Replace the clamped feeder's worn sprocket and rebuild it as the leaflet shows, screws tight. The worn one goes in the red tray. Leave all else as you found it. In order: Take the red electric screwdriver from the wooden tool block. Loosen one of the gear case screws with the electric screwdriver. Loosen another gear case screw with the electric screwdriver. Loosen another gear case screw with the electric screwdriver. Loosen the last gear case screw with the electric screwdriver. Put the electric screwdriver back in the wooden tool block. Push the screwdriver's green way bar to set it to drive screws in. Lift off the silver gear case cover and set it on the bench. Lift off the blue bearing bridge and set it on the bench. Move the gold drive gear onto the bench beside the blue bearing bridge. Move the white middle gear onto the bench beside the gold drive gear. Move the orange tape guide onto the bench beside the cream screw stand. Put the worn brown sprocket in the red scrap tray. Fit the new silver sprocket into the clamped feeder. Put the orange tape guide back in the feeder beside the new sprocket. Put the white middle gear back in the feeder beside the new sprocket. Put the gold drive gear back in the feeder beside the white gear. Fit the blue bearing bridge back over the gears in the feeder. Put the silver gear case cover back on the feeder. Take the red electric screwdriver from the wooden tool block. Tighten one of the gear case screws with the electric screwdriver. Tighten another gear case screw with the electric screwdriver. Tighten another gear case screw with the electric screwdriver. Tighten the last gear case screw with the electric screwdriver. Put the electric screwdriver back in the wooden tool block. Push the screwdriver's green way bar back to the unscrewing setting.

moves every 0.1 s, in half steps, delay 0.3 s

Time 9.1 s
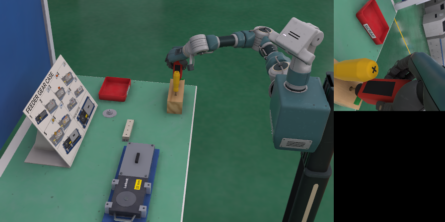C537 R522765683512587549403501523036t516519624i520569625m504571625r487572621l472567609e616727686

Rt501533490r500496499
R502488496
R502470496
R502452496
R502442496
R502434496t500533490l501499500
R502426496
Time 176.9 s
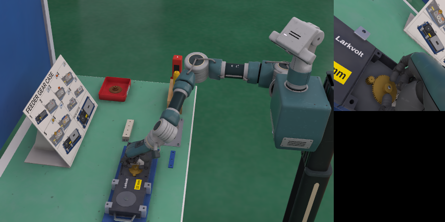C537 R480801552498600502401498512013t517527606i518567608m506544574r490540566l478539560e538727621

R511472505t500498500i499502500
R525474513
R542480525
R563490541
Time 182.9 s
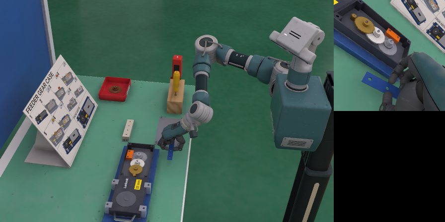C537 R513795574500600499401500512007t517531607i518561608m506545563r490542556l478542551e550722649

R418498464488500501500
R427498466490500502500
R446502474492500503500
R465508485492500503500
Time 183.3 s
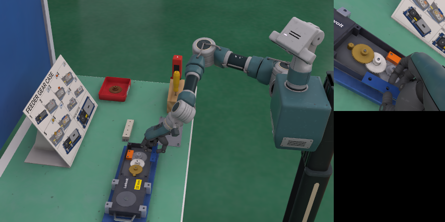C537 R495794566500600490401501513007t517531607i518561608m506545563r490542556l478542551e547723644

R482512492
R492514494
hold
hold
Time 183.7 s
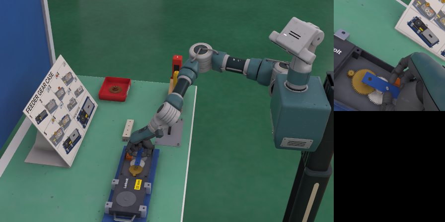C537 R482794561499599484401501512007t517531607i518561608m506545563r490542556l478542551e544726638

hold
hold
R503504499
R503506499499500502500
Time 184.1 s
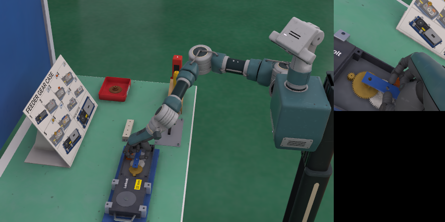C537 R481796560498599483401500512007t517531607i518561608m506545563r490542556l478542551e544727637

R503508499
R503506499
R503504497
R503504497
R503506499
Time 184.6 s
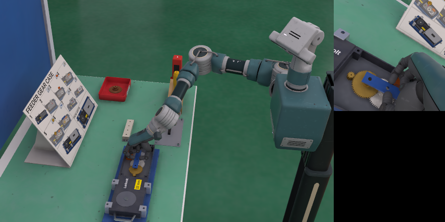C537 R481797560498598483401500512007t517531607i518561608m506545563r490542556l478542551e544728637

R501506498
hold
hold
Rt500502499i500496498
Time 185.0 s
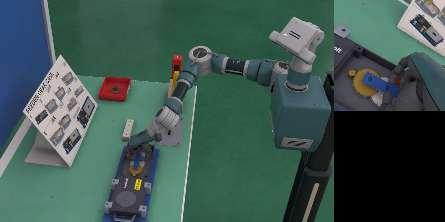C537 R481799560498598483401500512007t517531607i518561608m506545563r490542556l478542551e544729637

Rt500501499i500499499
Rt500499500i500501500
Rt500498500
Rt500497500i500502500
Rt500497501i500503500
Rt499495500i499506500m500500502r500499501l500499501
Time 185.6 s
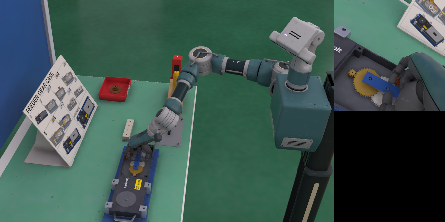C537 R481799560498598483401500512008t517531606i518562608m506545563r490542556l478542551e544729637

Rt499497500m500499505r500497503l500498504
Rm500498507r500498506l500499503
Rm500499507l501498503
Rm500500505r500500503l501499504
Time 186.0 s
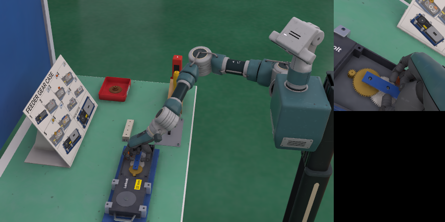C537 R481799560498598483401500512015t517526607i518567608m506545564r490542557l478541552e544729637

Rt501500500m500501504r500500502l501499504
Rr500500502l500501503
Rr500500502l500500502
Rr500500502
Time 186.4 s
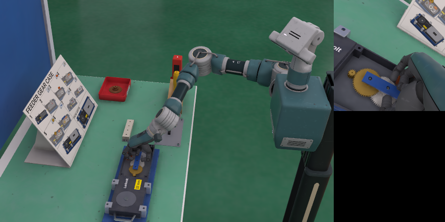C537 R481799560498598483401500512016t517525607i517569608m506543572r490540562l479539557e544729637

R503498499r500500502
R503490499
R501482498
R502480496
R503484497
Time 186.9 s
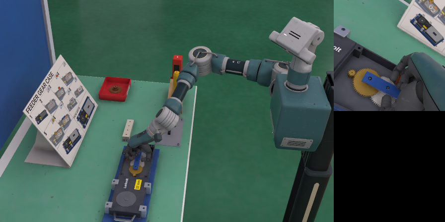C537 R481799560498598483401500512016t517525607i517569608m506544574r490540565l478539560e544729637

hold
hold
hold
Rt500500501i500501502m500500501
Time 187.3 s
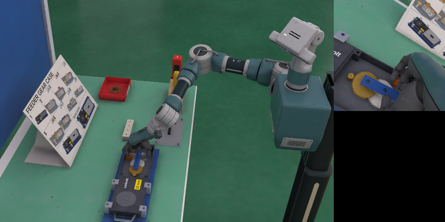C537 R481795560497598483401500512016t517525607i517569608m506544574r490540566l478539560e544727638

Rt500494508i500508510m500501511
Rt502482517i501522517m499510532
Rt499470515i505531513m499539546
Rt498470507i504524505m501559537
Rt498481501i505511500m501544518
Rt499487499i503513498m501525502
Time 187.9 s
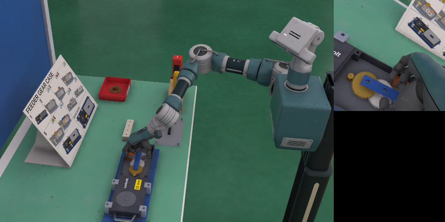C537 R481795560498598483401500512028t518518616i517579620m506544588r490540566l478539560e544727638

Rt498485497i504516497m501517500
R499500497t496480494i505517495m501520499
Rt496476493i505519494m500522499
R496490498t496473491i505520493m500524497
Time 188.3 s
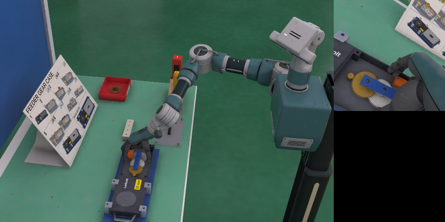C537 R481795560497598483401500513075t518502627i521594627m506591626r490540566l478539560e544727638

R497470501t495470490i505521492m501526496
R505458518502498501500t498491497i502506497m500499498
R524458541504498500500t499504498i499490500m500494498
R539474565505498498500t501515503m500486500
